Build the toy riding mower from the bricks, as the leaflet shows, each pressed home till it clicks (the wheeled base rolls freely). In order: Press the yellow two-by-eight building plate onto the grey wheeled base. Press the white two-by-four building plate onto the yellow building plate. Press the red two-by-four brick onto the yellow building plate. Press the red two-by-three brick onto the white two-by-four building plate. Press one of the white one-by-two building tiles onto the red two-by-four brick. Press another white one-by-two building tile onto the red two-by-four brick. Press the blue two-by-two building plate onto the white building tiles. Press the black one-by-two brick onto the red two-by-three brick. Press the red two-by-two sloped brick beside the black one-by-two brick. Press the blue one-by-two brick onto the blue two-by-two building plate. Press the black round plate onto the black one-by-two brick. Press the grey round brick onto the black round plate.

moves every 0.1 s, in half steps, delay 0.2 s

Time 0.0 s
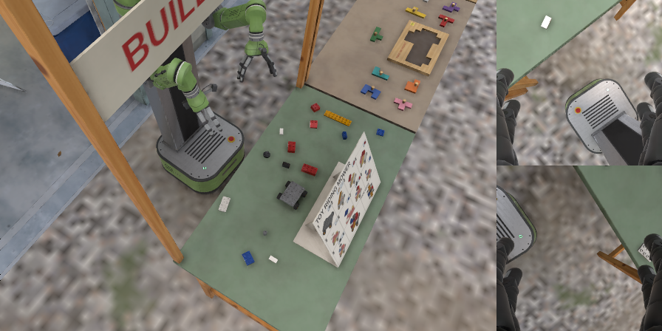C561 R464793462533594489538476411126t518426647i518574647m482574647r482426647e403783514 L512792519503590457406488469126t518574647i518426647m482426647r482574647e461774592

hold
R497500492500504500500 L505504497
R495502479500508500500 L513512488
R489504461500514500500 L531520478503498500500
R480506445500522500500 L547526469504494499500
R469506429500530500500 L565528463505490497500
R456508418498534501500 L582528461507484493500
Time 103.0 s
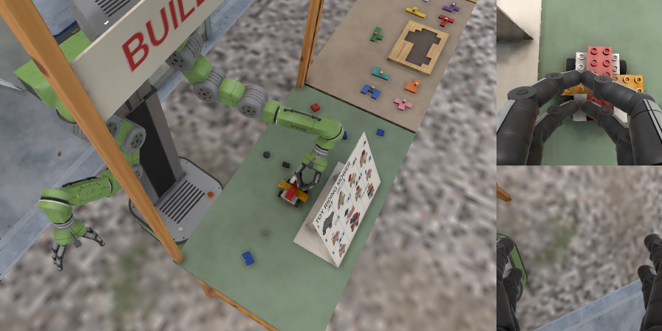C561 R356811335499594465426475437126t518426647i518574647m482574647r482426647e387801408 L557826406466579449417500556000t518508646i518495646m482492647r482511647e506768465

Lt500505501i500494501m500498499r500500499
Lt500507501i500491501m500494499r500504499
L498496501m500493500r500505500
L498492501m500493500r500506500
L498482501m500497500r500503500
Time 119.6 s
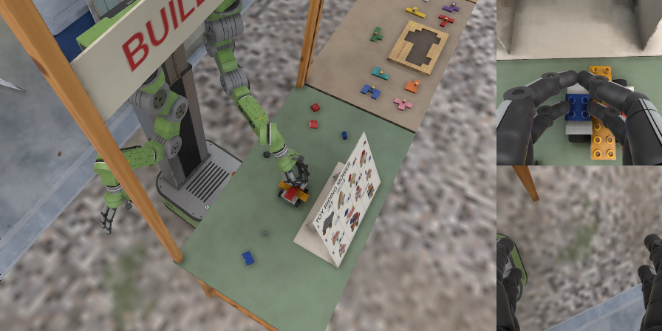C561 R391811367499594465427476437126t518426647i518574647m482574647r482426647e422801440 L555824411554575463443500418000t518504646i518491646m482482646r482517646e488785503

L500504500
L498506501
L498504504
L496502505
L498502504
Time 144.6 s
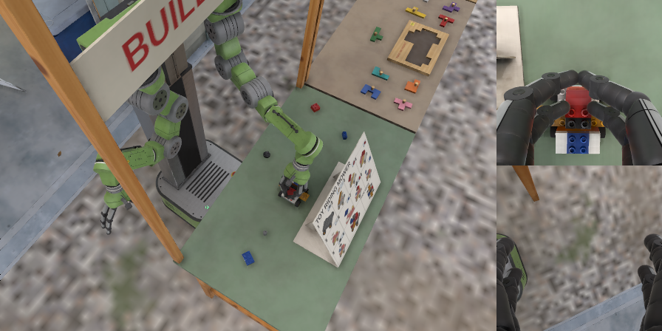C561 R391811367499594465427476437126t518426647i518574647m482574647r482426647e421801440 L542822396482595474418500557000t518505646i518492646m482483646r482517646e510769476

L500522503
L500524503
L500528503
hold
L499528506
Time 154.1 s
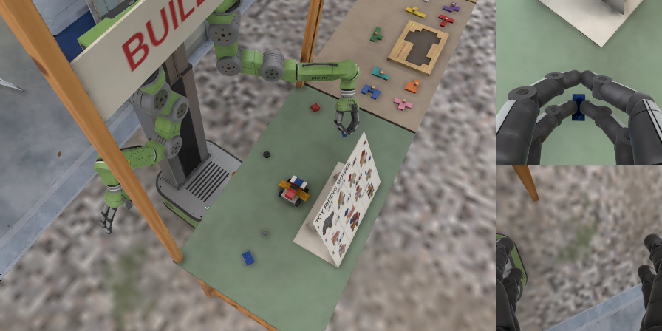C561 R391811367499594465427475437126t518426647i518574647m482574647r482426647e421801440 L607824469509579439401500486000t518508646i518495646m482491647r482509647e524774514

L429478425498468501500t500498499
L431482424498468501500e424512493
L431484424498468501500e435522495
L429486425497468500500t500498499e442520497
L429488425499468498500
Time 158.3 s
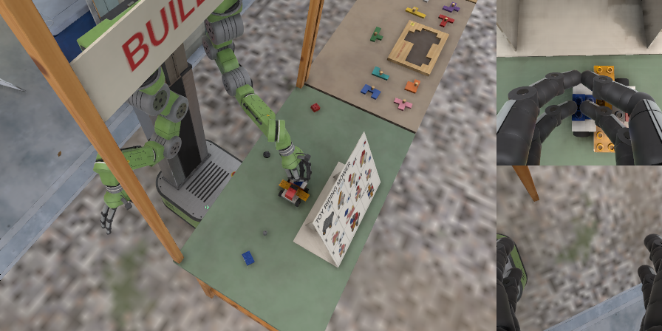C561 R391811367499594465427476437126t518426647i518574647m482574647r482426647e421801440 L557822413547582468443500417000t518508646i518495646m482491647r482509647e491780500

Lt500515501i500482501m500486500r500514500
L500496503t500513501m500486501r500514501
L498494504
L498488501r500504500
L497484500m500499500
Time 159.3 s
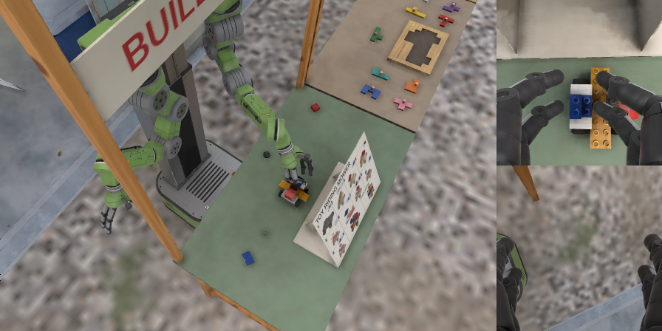C561 R391811367499594465427475437126t518426647i518574647m482574647r482426647e421801440 L555818411547582468443500418031t518524647i518477647m482476647r482524647e491779499

L496514498
L500522503
L500524503
L500520503
Lm500497501r500501500
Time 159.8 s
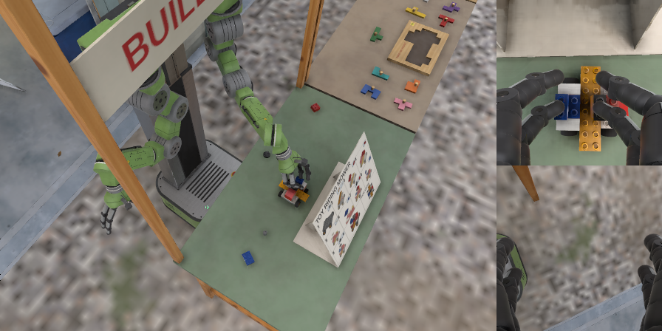C561 R391811367499594465427476437126t518426647i518574647m482574647r482426647e421801440 L554821408547582468444500417031t518524647i518477647m482477646r482524647e491779497

hold
L501514504m500495502r500502500
L501506504m500494503
L501496504m500493503r500503501
L501484504
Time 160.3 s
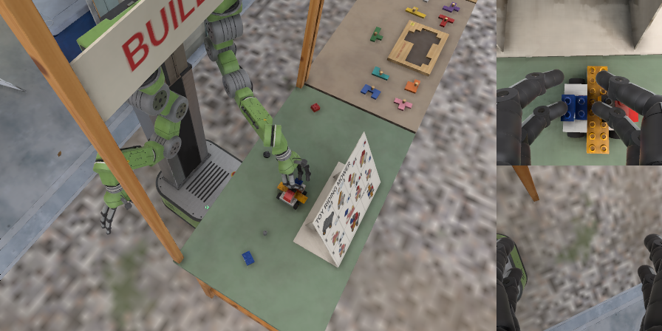C561 R391811367499594465427476437126t518426647i518574647m482574647r482426647e421801440 L553822407547582468443500418031t518524647i518477647m482480645r482522646e491780497

L500476503m500494501
Lm500500499r500501500
L500492503m500502499r500499500
L500498503m500503499
hold
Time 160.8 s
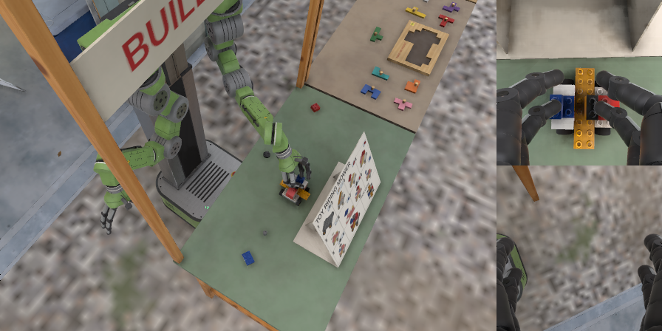C561 R391811367499594465427476437126t518426647i518574647m482574647r482426647e421801440 L554818408547582468443500418031t518524647i518477647m482473647r482525647e491778497

L500498503t500501500i500498500r500501500
L496490508500502500500r500501500
L488482518500506500500
L477480533499512498500
L466488552498520497500
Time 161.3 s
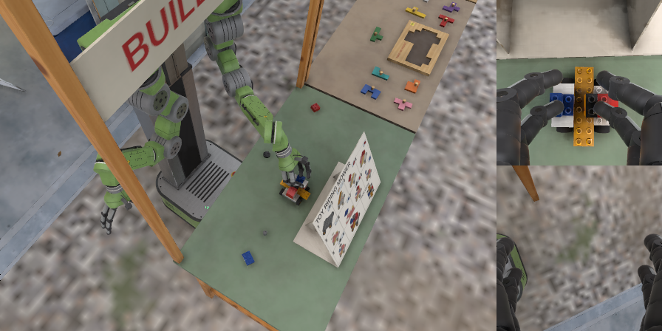C561 R391811367499594465427476437126t518426647i518574647m482574647r482426647e421801440 L553817409547582467442500418033t518525647i518475647m482475647r482525647e491778497

L456498569495528496500
L448506579495532496500
L446514583496534498500
L445522581498536497500
L447530580495536496500
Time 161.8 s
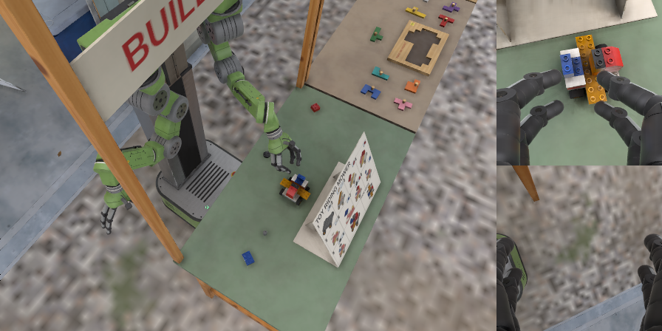C561 R391811367499594465427476437126t518426647i518574647m482574647r482426647e421801440 L542816424540580455425500433034t518525647i518475647m482475647r482525647e482780516

L448536579495534496500
L450546578496532498500
L454554570496530498500
L466558552497522500500
L476556535497514500500
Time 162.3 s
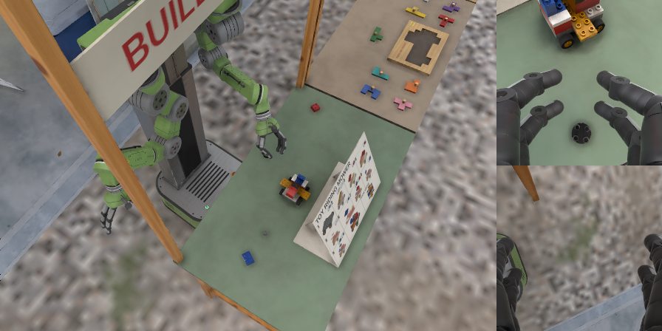C561 R391811367499594465427476437126t518426647i518574647m482574647r482426647e421801440 L527825445526577441409500459034t518525647i518475647m482475647r482525647e464783539

L487546519
L496532508
L500516503
Le496546498
Le498546497
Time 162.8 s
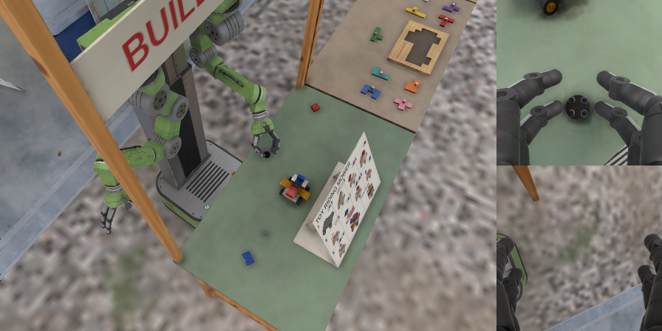C561 R391811367499594465427476437126t518426647i518574647m482574647r482426647e421801440 L523837451522575438405500468034t518525647i518475647m482475647r482525647e454786544

Le498546497
Le498546497
Le498546497
Le498546497
L502500499
Le499546496
Le498546497
Le498546497
Le498546497
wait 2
L503512500500502500500t500495500i500506500m500505500r500495500
L503520500
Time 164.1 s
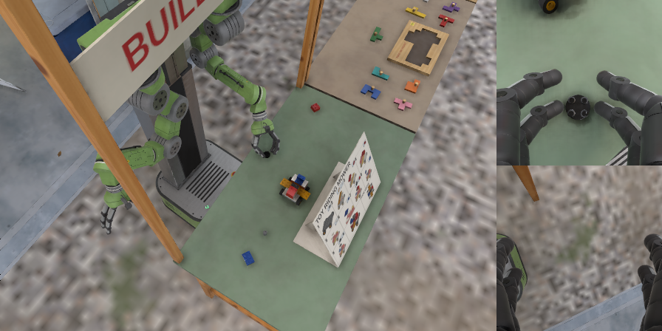C561 R391811367499594465427476437126t518426647i518574647m482574647r482426647e421801440 L523837451522575438405500468034t518525647i518475647m482475647r482525647e455786544

L502514499t500495500i500506500m500505500r500494500
Lt500495500i500506500m500505500r500494500
Lt500495500i500506500m500502500r500499500
Lt500495500i500506500m500500499
Lt500495500i500507499m500499499
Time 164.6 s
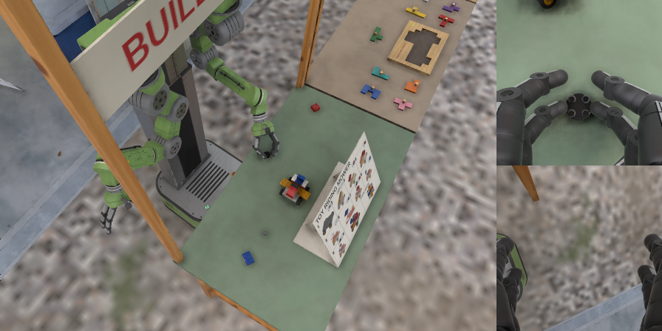C561 R391811367499594465427476437126t518426647i518574647m482574647r482426647e421801440 L523840451521576438405500468021t518519647i518481647m482480647r482520647e455787543

Lt500495500i500507499
Lt500495500i500506499m500499500
Lt500495500i500505500
Lt500495500i500504500
Lt500495500i500504500
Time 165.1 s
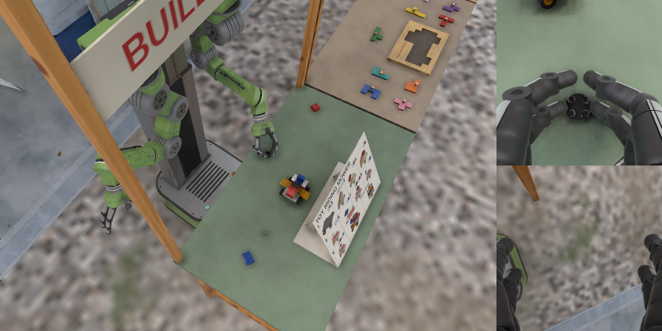C561 R391811367499594465427476437126t518426647i518574647m482574647r482426647e421801440 L523840451521576438405500468004t518510647i518491646m482479646r482520647e455787543

Lt500497498i500504498m500505499r500493498
L501502502t500496497i500507496m500508498r500490497
L501500502t500497498i500506497m500506499r500492498
Li500505498
L500498500r500495499
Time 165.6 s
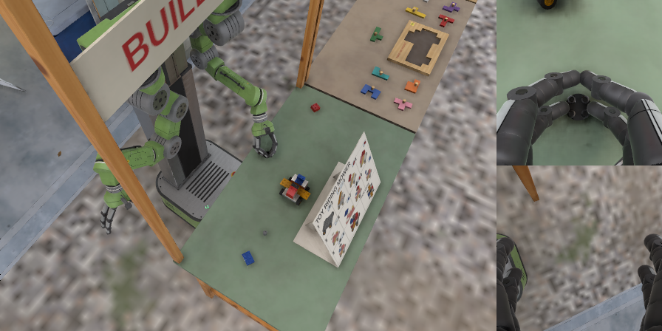C561 R391811367499594465427476437126t518426647i518574647m482574647r482426647e421801440 L523839451521575438405500468000t518507646i518494646m482482646r482517646e455787543

hold
L500496500
L500494500
L500490500
L501486502
L501482502
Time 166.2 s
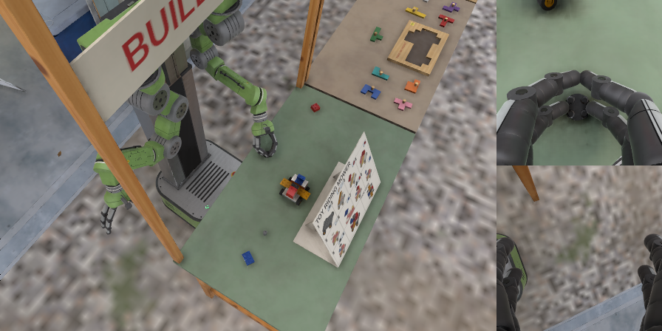C561 R391811367499594465427475437126t518426647i518574647m482574647r482426647e421801440 L523839451521575438405500468000t518507646i518494646m482481646r482516646e455786543

L500478500
L500480500t500497499
L500486500
Li500504499
L500498500
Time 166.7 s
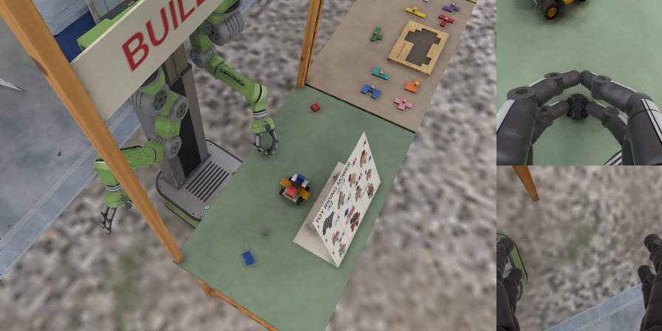C561 R391811367499594465427476437126t518426647i518574647m482574647r482426647e421801440 L523834451521575438405501468000t518507646i518494646m482481646r482516646e455785543

Li500504498
hold
L500498500
L502488499
L504476495t500498499
L512462482500494500500
L521454468500486500500
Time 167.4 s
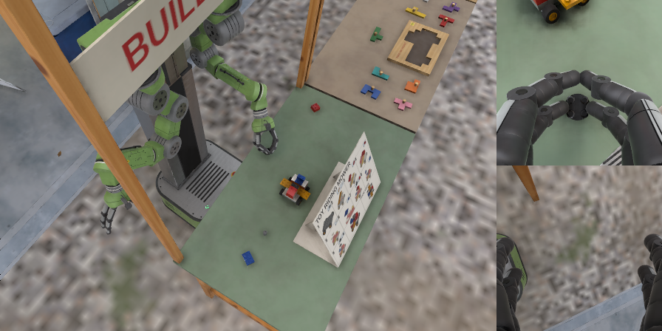C561 R391811367499594465427476437126t518426647i518574647m482574647r482426647e421801440 L523831450521575438405500468000t518507646i518494646m482481646r482516646e455785543

L533452450500478500500
L541452434500472500500
L547458425500468500500
L547466422500466500500
L549472421500464500500
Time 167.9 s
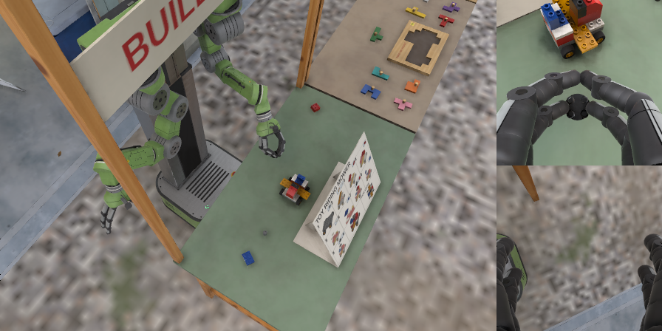C561 R391811367499594465427475437126t518426647i518574647m482574647r482426647e421801440 L532819438532575443412500452000t518507646i518494646m482482646r482516646e466786537

L549478421500466500500
L547486422500466500500
L547492425499466498500
L541500434499470498500
L532508448500478500500
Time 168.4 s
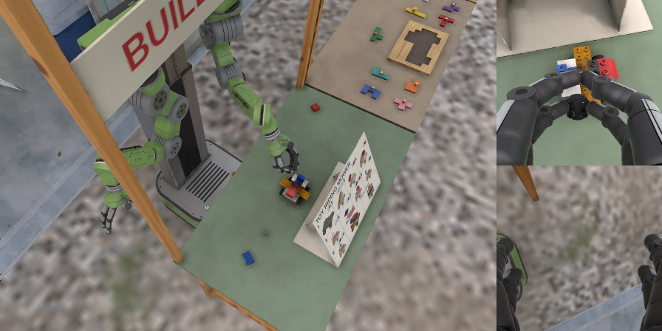C561 R391811367499594465427475437126t518426647i518574647m482574647r482426647e421801440 L545814417548576456432500427000t518507646i518494646m482482646r482516646e482787515

L521516468500486500500
L511518485
L503514498
hold
hold
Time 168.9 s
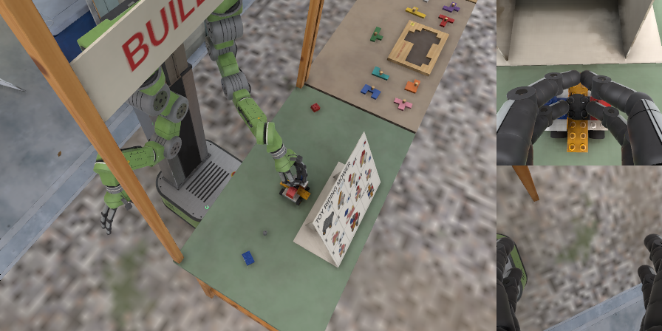C561 R391811367499594465427476437126t518426647i518574647m482574647r482426647e421801440 L552817406554576463443501418000t518507646i518494646m482482646r482516646e489786499

hold
hold
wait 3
L498500504500504500500
L497502502500508500500
L498504501
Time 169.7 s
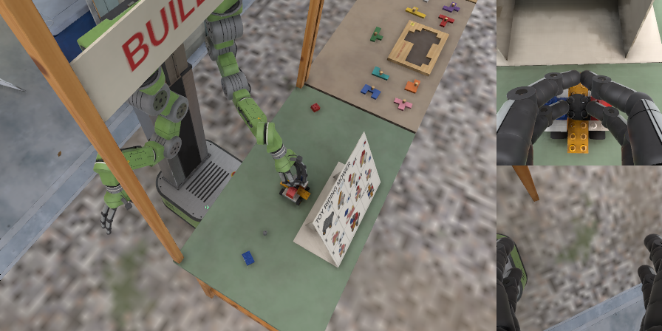C561 R391811367499594465427476437126t518426647i518574647m482574647r482426647e421801440 L552817406554576463443500418000t518507646i518494646m482482646r482516646e489786499

L500506500
L501508502
L500506503
hold
hold
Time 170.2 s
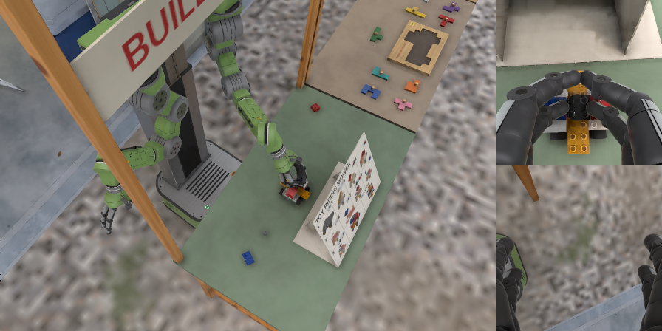C561 R391811367499594465427476437126t518426647i518574647m482574647r482426647e421801440 L552819406553576461440500420000t518507646i518494646m482482646r482516646e489786500

hold
L500496503500504500500
L500490503
L500490503
L500492500
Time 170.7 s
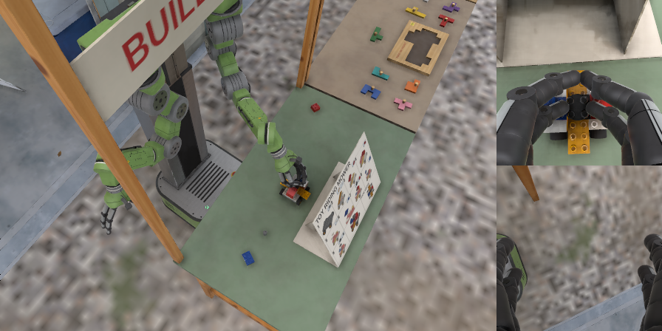C561 R391811367499594465427476437126t518426647i518574647m482574647r482426647e421801440 L552819406552576460439501421000t518507646i518494646m482481646r482516646e488787500

Li500503499
hold
L500502503
L500506503
L500508503
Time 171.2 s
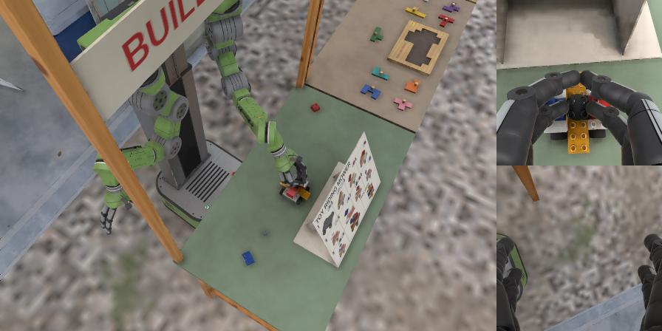C561 R391811367499594465427476437126t518426647i518574647m482574647r482426647e421801440 L552818406552576460439500421000t518507646i518494646m482482646r482516646e489786500

L500506503500502500500
hold
hold
hold
L500506500503500498500
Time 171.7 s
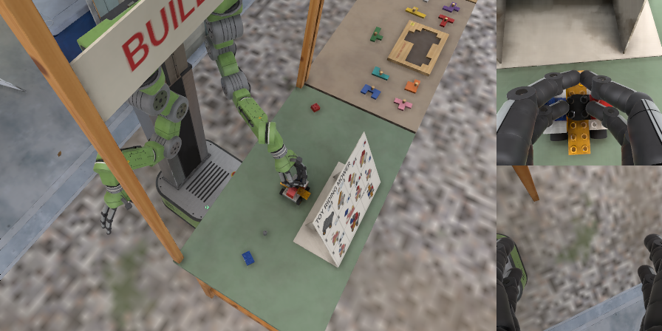C561 R391811367499594465427476437126t518426647i518574647m482574647r482426647e421801440 L552819406552576460438500421000t518507646i518494646m482481646r482516646e489787501

L500512500505500497500
L498514501
L498512501502500499500
L500512503i500504498
hold
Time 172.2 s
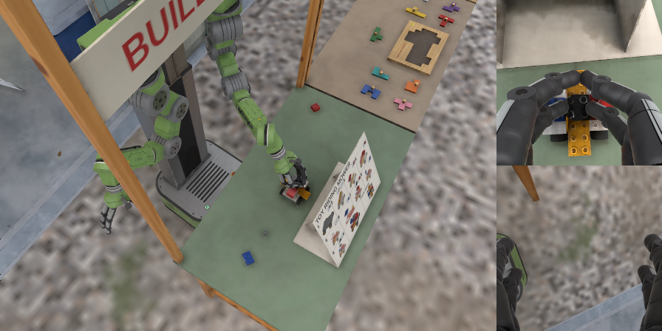C561 R391811367499594465427476437126t518426647i518574647m482574647r482426647e421801440 L552820406553575461438503421000t518507646i518494646m482481646r482515646e489787500

hold
hold
L500508503500500500500
L501504504498500501500
L501502504
hold
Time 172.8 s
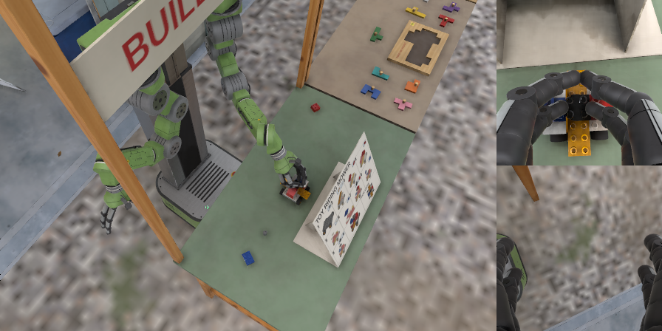C561 R391811367499594465427476437126t518426647i518574647m482574647r482426647e421801440 L552820406553575461438503421000t518507646i518494646m482481646r482515646e489787500

hold
hold
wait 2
L500500500t500499499i500502499m500504499r500497499
L500498500t500506500i500494500m500501499r500501500
Lt500514500i500485501m500498500r500506501
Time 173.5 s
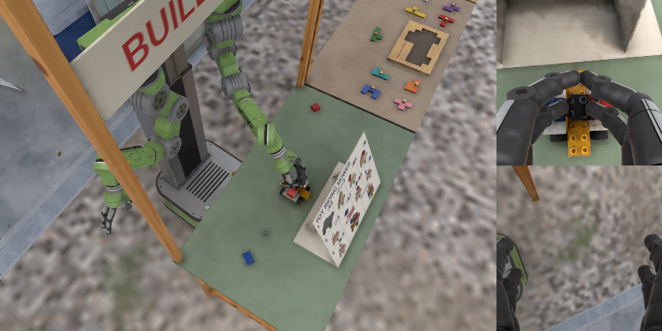C561 R391811367499594465427476437126t518426647i518574647m482574647r482426647e421801440 L552820406553575461438502421000t518507646i518494646m482481646r482515646e488787500

L500498503t500516500i500483501m500496500r500508501
Lr500508501
Lt500505500r500504500
L501494502
L501492502
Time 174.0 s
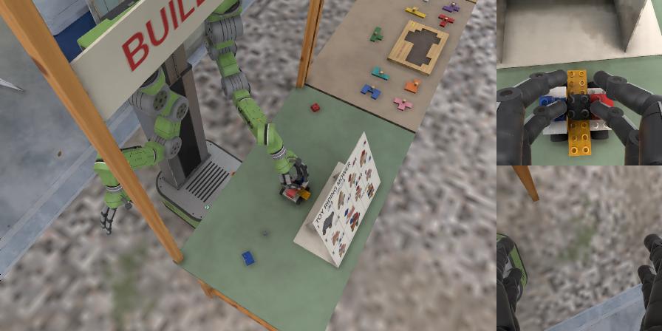C561 R391811367499594465427476437126t518426647i518574647m482574647r482426647e421801440 L552820406553575461438502421028t518523646i518479647m482478646r482522647e488787500

L500484503t500499500i500501500
L498478501i500501500
L498484501
hold
hold
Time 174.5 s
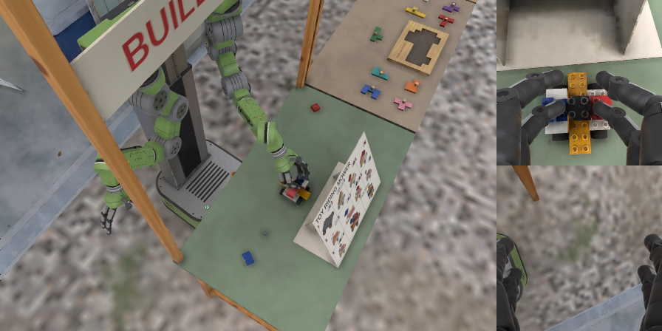C561 R391811367499594465427476437126t518426647i518574647m482574647r482426647e421801440 L552817406553575461438502421030t518523646i518477647m482477646r482523647e489786500

L495490496498504501500t500499500i500501500m500501500r500498500
L488482487498508501500t500497499i500506498m500505498r500494498
L475482469501520502500t500499500i500501500m500501500r500498500
L464486450501534502500t500497499i500506498m500505499r500495499
L451496434501546502500t500500501i500498501m500499501r500502501
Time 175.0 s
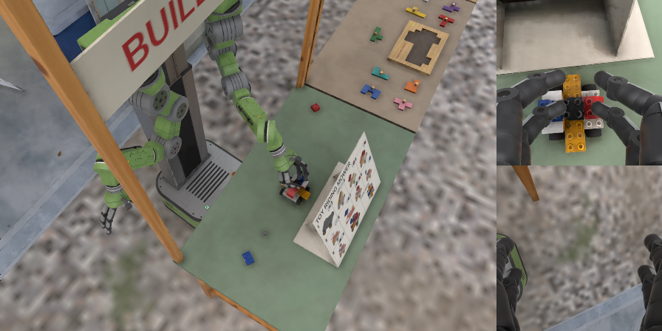C561 R391811367499594465427476437126t518426647i518574647m482574647r482426647e421801440 L550814404551575458435502424025t518521646i518480646m482479646r482520646e489785499

L444506425501552502500
L441514421501556504500
L441520421501556504500
L441528421501556502500
L441534424501554502500
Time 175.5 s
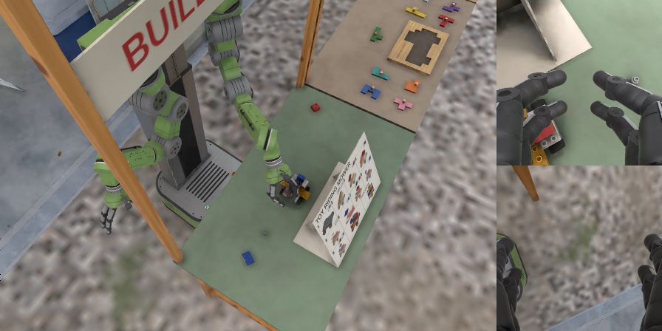C561 R391811367499594465427476437126t518426647i518574647m482574647r482426647e421801440 L536816384526577443409501460026t518521647i518479647m482479646r482521647e491784491

L443544427500552503500
L449552436500548503500
L462556451501538502500
L474554467501524502500
L484544484498512501500
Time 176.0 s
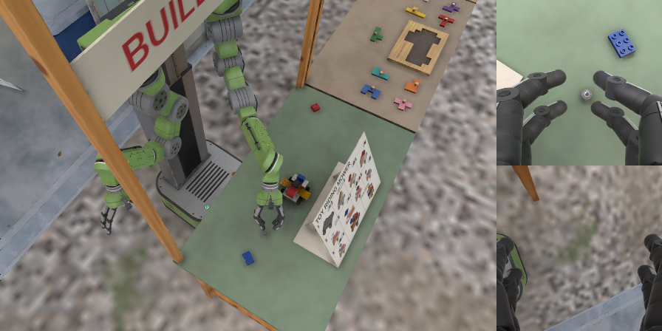C561 R391811367499594465427475437126t518426647i518574647m482574647r482426647e421801440 L520827364497579439400501505026t518521647i518479647m482479646r482521647e496781477

L493530497
L497514502
L500504503
hold
hold
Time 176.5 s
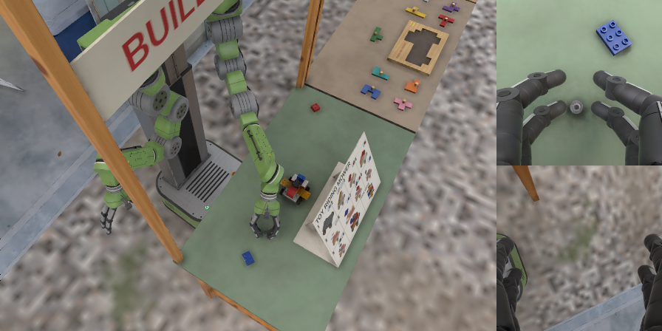C561 R391811367499594465427476437126t518426647i518574647m482574647r482426647e421801440 L517836360492579439401500513026t518521647i518479647m482479646r482521647e497781472

L503506500t500497500i500503500m500502500r500497500
L506512501t500495500i500506500m500504500r500495500
L504510502t500495500m500504500r500495500
L501504502t500495500i500506500m500504500r500495500
Lt500495500i500506500m500504500r500495500
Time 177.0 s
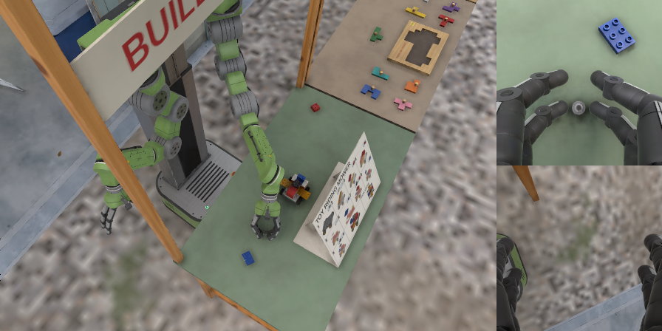C561 R391811367499594465427476437126t518426647i518574647m482574647r482426647e421801440 L518838360492579439401500513019t518518647i518482647m482481646r482518647e497782471

Lt500495500i500506500m500504500r500495500
Lt500495500i500506500m500504500r500495500
Lt500495500i500506500m500499500r500500499
Lt500495500i500506500
Li500503499m500502499r500498499
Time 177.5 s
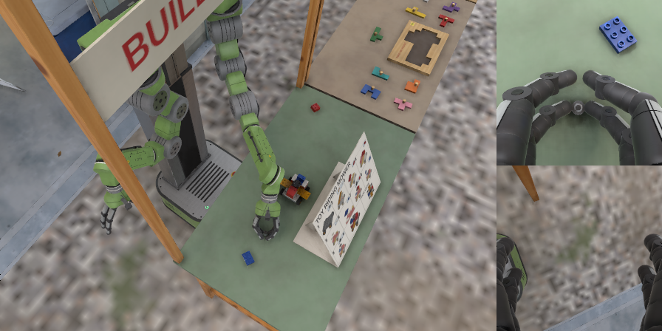C561 R391811367499594465427476437126t518426647i518574647m482574647r482426647e421801440 L518838360492579439401500513004t518510647i518490647m482485647r482514647e497782471

Lt500497498i500506497m500508498r500492498
Lt500493496i500512494m500515495r500485495
Lt500493496i500512494
L500496503t500499499i500503498m500506498r500494498
L500488503
L500480503
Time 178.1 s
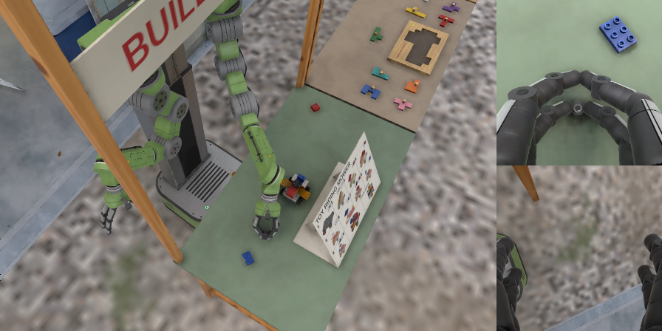C561 R391811367499594465427476437126t518426647i518574647m482574647r482426647e421801440 L518838360492579439401500513000t518506646i518495646m482486647r482512646e497782471

L500476503
L500474503
L500478503
L500484500
L500492500
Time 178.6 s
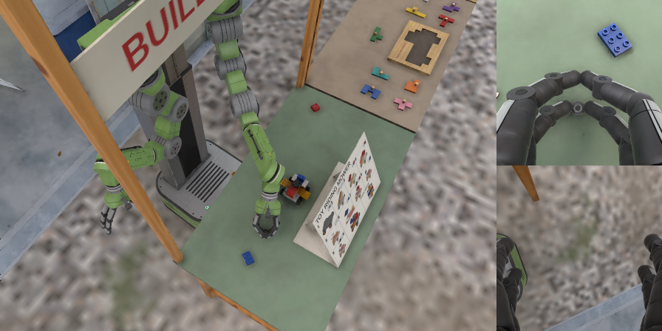C561 R391811367499594465427476437126t518426647i518574647m482574647r482426647e421801440 L518834360492579439401500513000t518507646i518494646m482485647r482513647e497781472

hold
L500498503
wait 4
L500496503
hold
hold
hold
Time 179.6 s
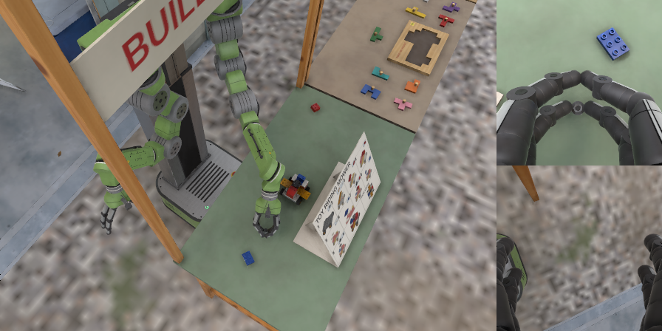C561 R391811367499594465427476437126t518426647i518574647m482574647r482426647e421801440 L518832360492579439401500513000t518507646i518494646m482485647r482513647e497780471

L502484506
L504470509
L513454522500494500500
L525446541500484500500
L539442561500476500500
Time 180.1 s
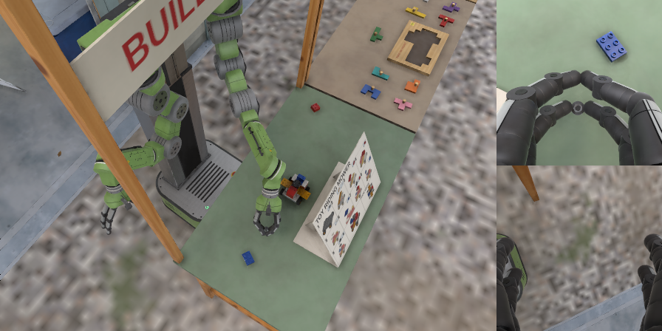C561 R391811367499594465427476437126t518426647i518574647m482574647r482426647e421801440 L519828361493579439401500512000t518507646i518494646m482485647r482513647e497780472

L549448578500470500500
L554456586500466500500
L558466589503462500500e489512557
L561476592503462500500
L558484591502462499500
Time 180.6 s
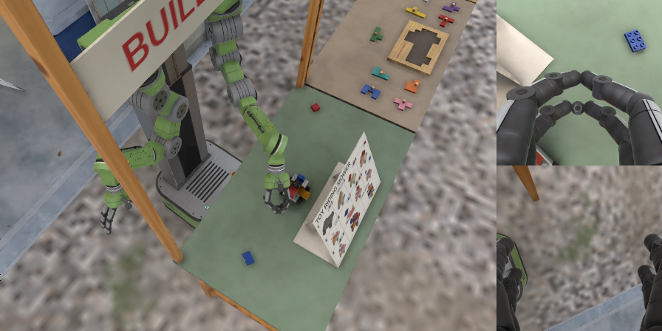C561 R391811367499594465427476437126t518426647i518574647m482574647r482426647e421801440 L531814380508578438401500487000t518507646i518494646m482485647r482513647e495780486

L551496582500466500500
L542506566500474500500
L527514542502484499500
L515518524502492499500
L505512511500496500500
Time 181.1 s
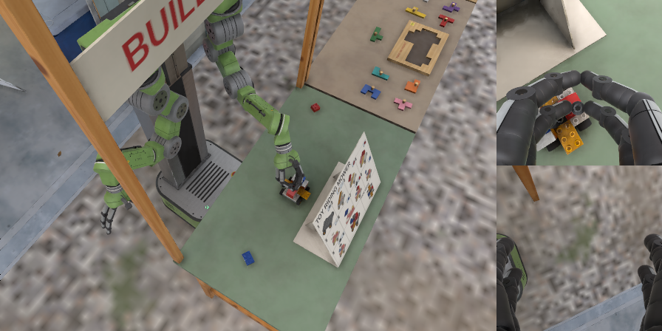C561 R391811367499594465427476437126t518426647i518574647m482574647r482426647e421801440 L545813400525578443409500459000t518507646i518494646m482485647r482513647e492783499

hold
hold
hold
L500506500
L500510500
L500510500
